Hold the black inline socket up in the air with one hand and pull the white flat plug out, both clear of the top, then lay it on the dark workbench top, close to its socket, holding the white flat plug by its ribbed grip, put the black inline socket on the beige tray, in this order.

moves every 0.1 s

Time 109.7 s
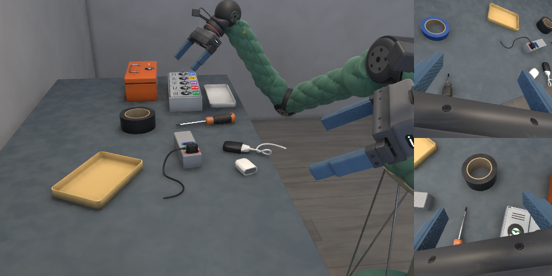C527 R482585555434568468450493586110e587642618 L540561367426556537536486592110e633624282

R501498499 L501499499
R501496499 L501497499
R502491500e499492500 L502492499e499495501
R502484500e500485500 L502485500e500488501
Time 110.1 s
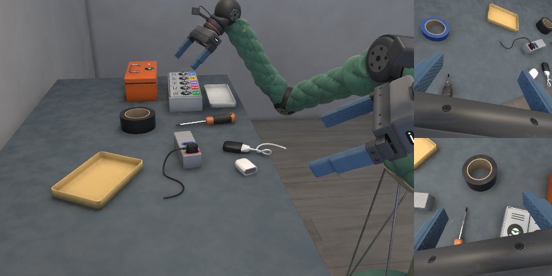C527 R482583555434568468450493586110e587641618 L540559367426556537536486592110e633623282

R502478499e499479500 L502478500e500481501
R501474499e497475501 L502474499e497478501
R501472500e496473502 L501472499e496477501
R501473500e497474501 L501474499e496478501
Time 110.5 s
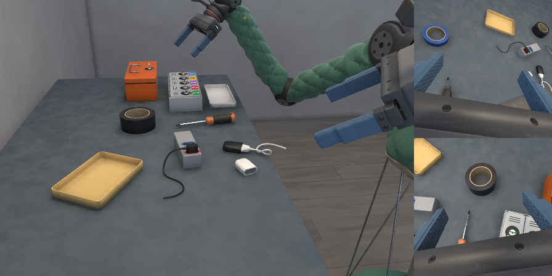C527 R482572555434568468450493586110e587631618 L540549367426556537536486592110e632613282

R502475499e498477500 L501477499e498480501
R502477499e498478500 L502478499e499481501
R502479499e499480500 L502480500e500483501
R501478499e499479500 L502478500e499482501
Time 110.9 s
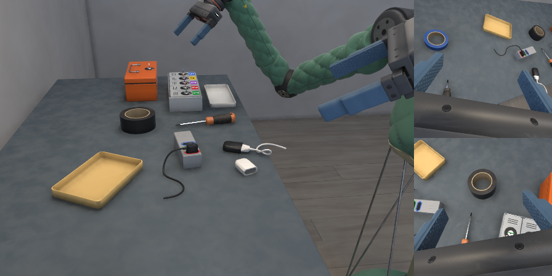C527 R482563555434568468450493586110e586622618 L540540367426556537536486592110e632604282

R501478499e499478499 L501478499e499481502
R501477500e499477500 L501477499e499480501
R502477500e499478500 L502478499e499481501
R502476499e498477500 L502477499e499480501
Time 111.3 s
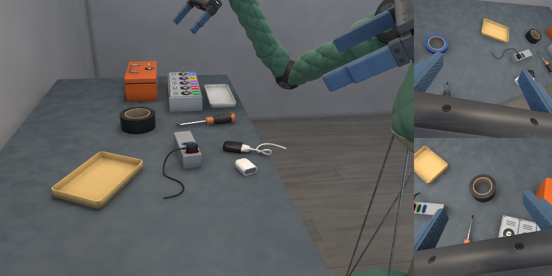C527 R482555555434568468450493586110e587613618 L540532367426556537536486592110e632595282

R502480499e500480499 L502481499e501483502
R501485499e501484498 L501486499e503487502
hold
hold
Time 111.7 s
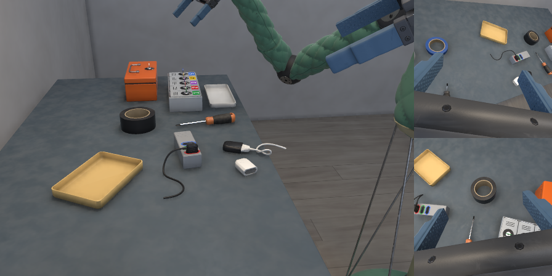C527 R482550555434568468450493586110e587607617 L540527367426556537536486592110e634589282

hold
R501497500
L502498500
hold
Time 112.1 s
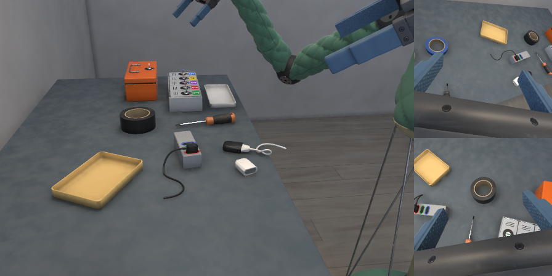C527 R482550555434568468450493586110e587607618 L540527367426556537536486592110e633589282

R503499498499501499500 L499501504
R504501496498501498494 L493506509500500500497
R506504494497502496500 L486512517499500499500
R508506492495504494488 L480518524499499499494
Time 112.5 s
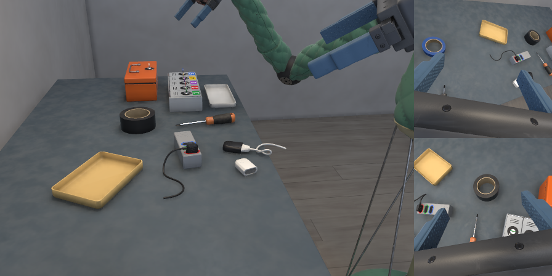C527 R484551554437570467452498588098e587608617 L536530373426557537536486592104e629591284

R510507491494505492500 L476522530499499499500
R511508489493504492495 L474525533498499499497
R512508489493504492500 L475526535498499499500
R512508489493505492495e502498502 L476526536498499499496
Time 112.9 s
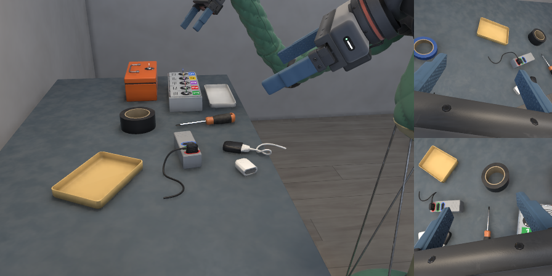C527 R487555550442573464458510590093e587610615 L526540385427559534534488593101e617595292

R512508489493505491500e504495506 L478528537498499499500
R512508489493505491494e505492508 L480528538498499499497
R511508489493504492500e503497504 L484529538499499499500
R511508489493504492495e501501499 L486529539499499499497
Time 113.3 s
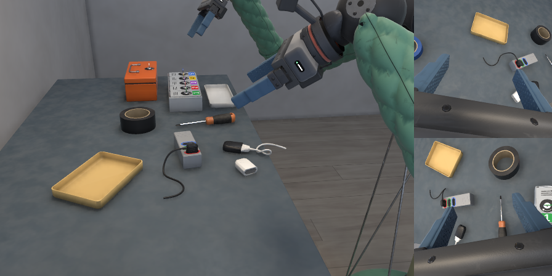C527 R492560545449576460468526591077e590608618 L516555404428561532532490594091e605602304

R511509488493505492500e504497503 L490529539498499498500
R511508488494505492494e508489511 L493529539498499498497
R511508489493504492500e506493507 L498529540498499499500
R512508489493504491495e502502499 L501531542498499499496
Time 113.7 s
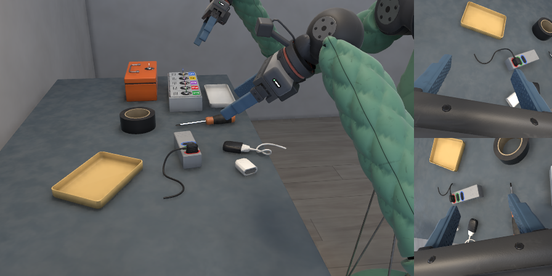C527 R495564541455578456477537590071e593607620 L513566419429564529531492595088e597608316

R511508489493505491500 L504531542498499499500
R511507489493505492495 L507530541499499498500
R511507489493505492500 L511530540499499498500
R511508488493505492494 L513530540498499499494
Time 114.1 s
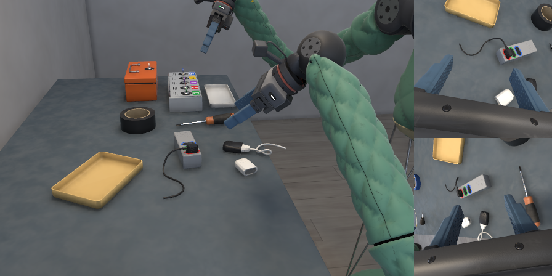C527 R500568536462578451491550586055e594611618 L516581439430566526529494596078e592616328

R511508488493504491500 L516530541498500499500
R511508489493504491495 L517529541498500499500
R511508489493505492500 L519529540499499498500e491509524
R511508488493505492495 L520529541499499498495e485497517
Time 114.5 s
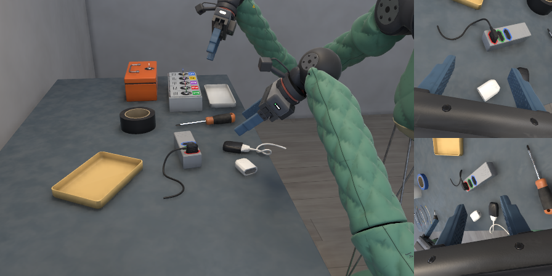C527 R504573532468577445503559581045e595616615 L523594456431568523528495596073e590622340

R511507488493505491500 L518528539498499499500e476482509
R511508488493505491494 L515527539498500499500e470473508
R510508488493504492500 L508525539499500498500e467471513
R510507489493504492496 L501524541499499498500e464469520
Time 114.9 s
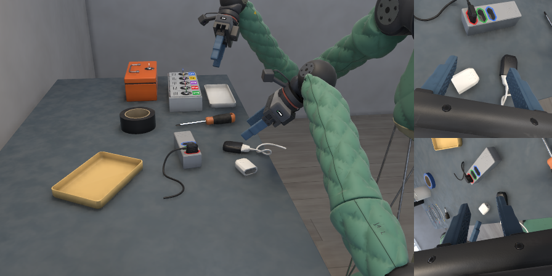C527 R508577527474575439516566573035e597621611 L527606474432570521526497596073e578613344

R510507490494504492500 L495523542498499498500e463468525
R509506491495504493500 L491521541e467471529
R507503493496503495500 L491519538499500498500e470472529
R505501495497502497500 L492517534499500498500e476479530
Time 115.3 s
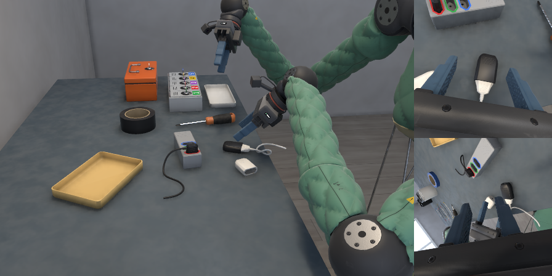C527 R510579523477572435526569568035e599626608 L523616491433572518525500597073e564600356

R503500497 L494511524e487492524
R503499498500500499497 L497507516500500499500
R502498499500500500497 L500502507
L501500502500500500500
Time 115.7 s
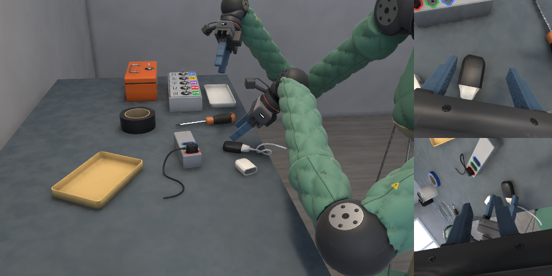C527 R511580523478572434527569567032e600626607 L522619497434573517525500597073e560599363

hold
hold
hold
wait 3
R502497498 L502497499
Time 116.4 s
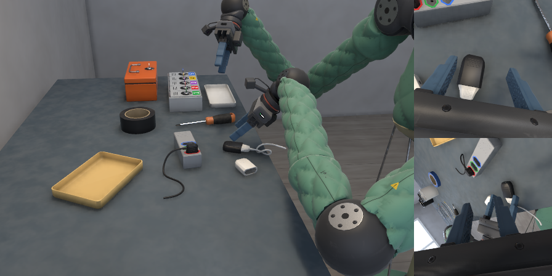C527 R511580523478572434527569567032e600627607 L522619497434573517525500597073e560599363

R503496498 L502497498
hold
L501498499
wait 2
L500500498
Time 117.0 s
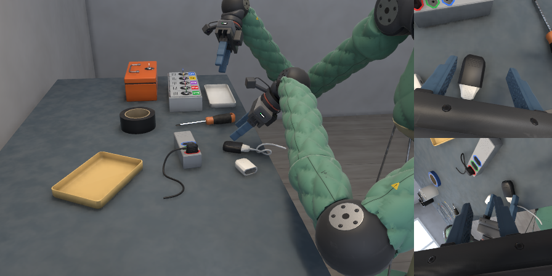C527 R511579523478572434527569567032e600626607 L522619497434573517525500597073e560599363

L498503496500500500493
L494509495500501500500
L491515494500501500489
L492518495
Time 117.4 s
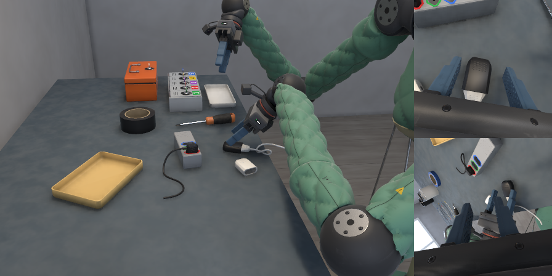C527 R511579523478572434527569567032e600626607 L518624495434573518526500597062e562600361

L494518498
L496513501
L499506501
L500502500
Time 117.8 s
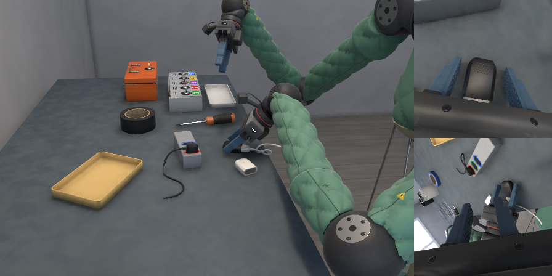C527 R511579523478572434527569567032e600626607 L517629495434573518526500597062e563602361

hold
hold
L501498499500500500460
L501498499500500500460
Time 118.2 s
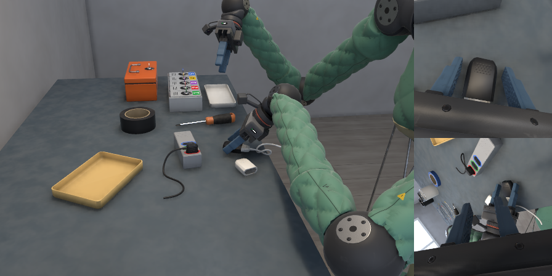C527 R511579523478572434527569567032e600626607 L517629495434573517526500597047e563602361

L501498499500500501460
L501499500500500501490
L502498500500500500490
L501495500500500500490
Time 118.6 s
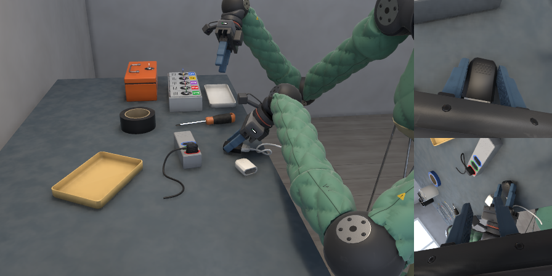C527 R511579523478572434527569567032e600626607 L517629495434573517526500597041e563602361

L500490500501500500500
L498485500503500499500
L495481500505499497500e498496498
L491479500509498495500e500498497
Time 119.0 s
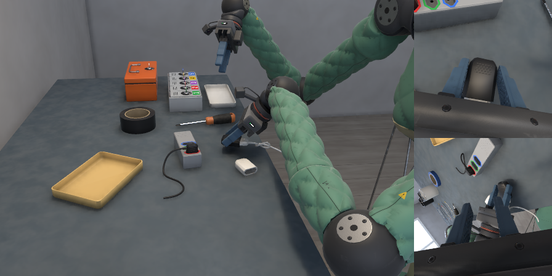C527 R511579523478572434527569567032e600626607 L515623495436574521525494597041e563601360

L487479501512497494500
L485481501514497493500
R501499498 L483481502516497493500
R501501495 L483481502516497493500
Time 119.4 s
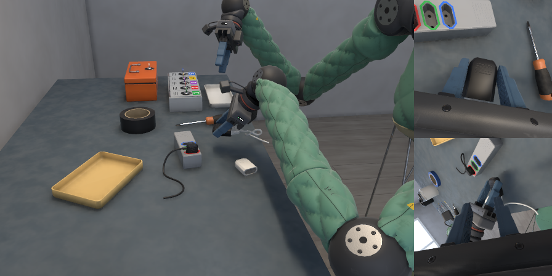C527 R511580522478572434527569567032e600626607 L508616496443575534518472594041e565603358

R500503490 L483480502516497493500
R499506484 L483480502516497492500
R498509478 L483481502516496492500
R498511473 L482480502516496493500
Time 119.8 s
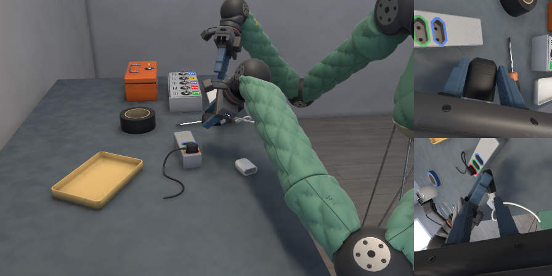C527 R510583515478572434527569567032e598627606 L500608497449572548509449586041e568608358

R498512471500500500497 L483480502516497493500
R499512472e491509486 L485482501515497493500e503507504
R499510476 L487484501512497494500
R499506484 L492488501508498497500
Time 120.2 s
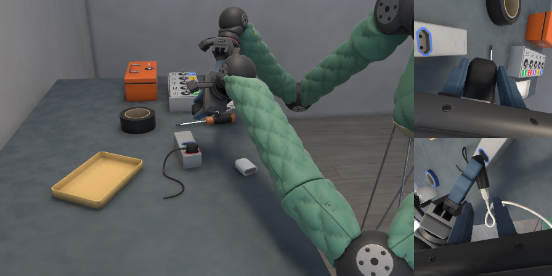C527 R509589504478572434527569567029e595630601 L493602498454566559500433575041e569611360

R500503491 L496492501505499498500
R501501495 L499495500
L501497499501500500500
hold
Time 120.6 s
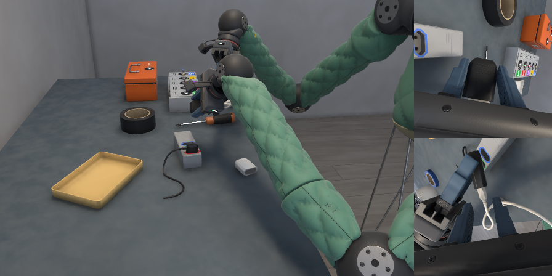C527 R508590503478572434527569567029e594631600 L492600498454565561498431572041e570612360

hold
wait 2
R501498500 L501499501
hold
hold
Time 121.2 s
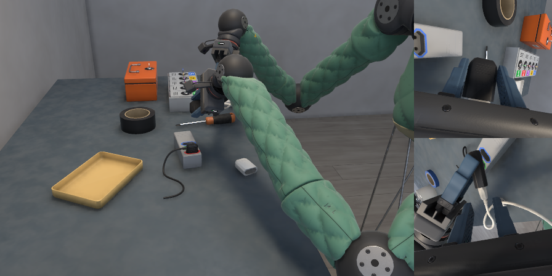C527 R508589503478572434527569567029e594631600 L492600498454565561499431572041e570612360

L502498499
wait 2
R501500499
R501502497
R500505493
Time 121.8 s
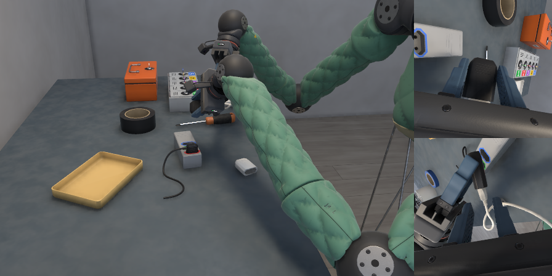C527 R508590502478572434527569567029e594631600 L492600498454565561499431572041e570612360

R499508490
R498511489
R498511488
R498510489
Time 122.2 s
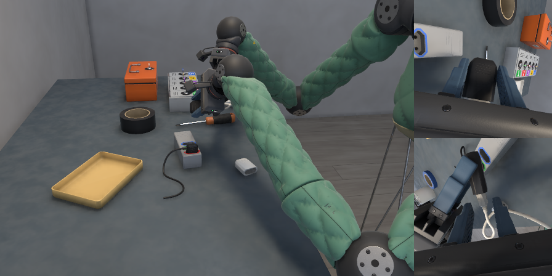C527 R507595498478572434527569567029e594633598 L492600498454565561499431572041e570612360

R498508490
R499505493
R500503495
hold
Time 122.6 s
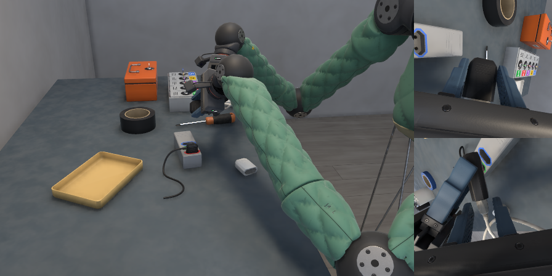C527 R506598495478572434527569567029e594634596 L492600498454565561499431572041e570612360

hold
R501499499500500500471
hold
hold
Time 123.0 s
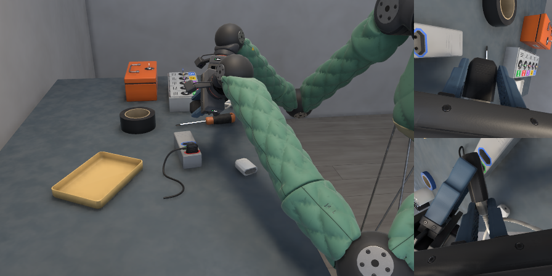C527 R506598495478572434527569567013e594634596 L492600498454565561499431572041e570612360

hold
hold
R503498500
R504497499
R506497499
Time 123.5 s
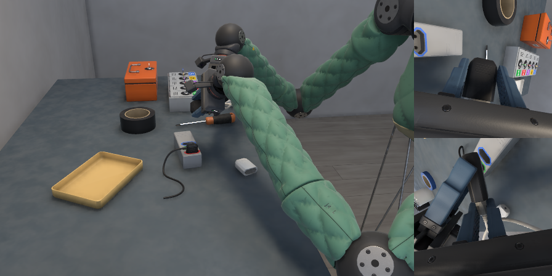C527 R506598495478572434527569567012e594634596 L493600498454565561499431572041e570612360

R508496498
R510496498500500500500
R511496497
R512496497
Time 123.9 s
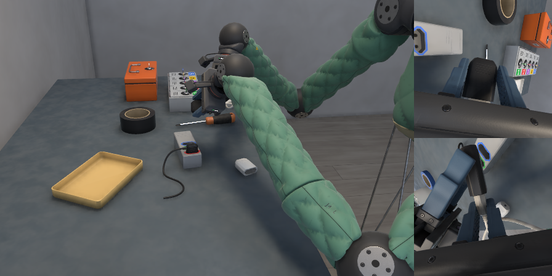C527 R509598494477572435527569567012e595635596 L493600498455565561499431572041e570612360

R511496498
R513496498
R515496497
R517496497e506504497
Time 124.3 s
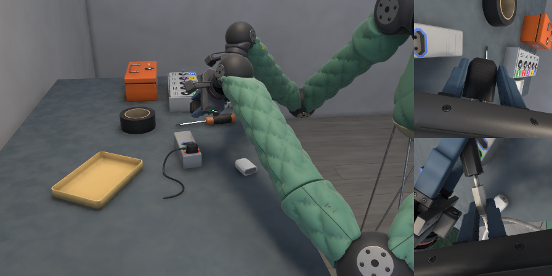C527 R514597494477572435527569567012e597635597 L492600498454565561499431572041e570612360

R516495496
R512496497
R508497498
hold
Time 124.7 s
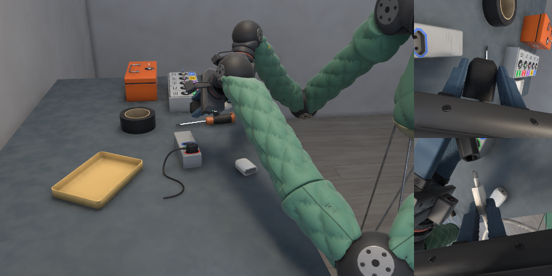C527 R518596493478572435527569567012e599636596 L492600498454565561499431572041e570612360

hold
hold
hold
hold
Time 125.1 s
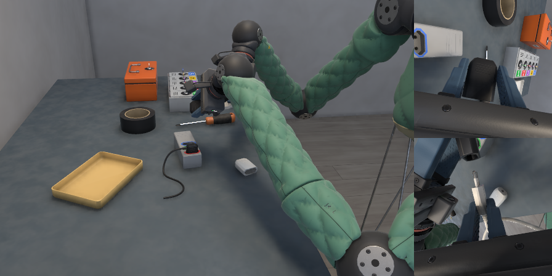C527 R518596493478572434527569567012e599636597 L492600498454565561499431572041e570612360

R503504501
R504512504
R505524506501500500500
R504533507502500500500
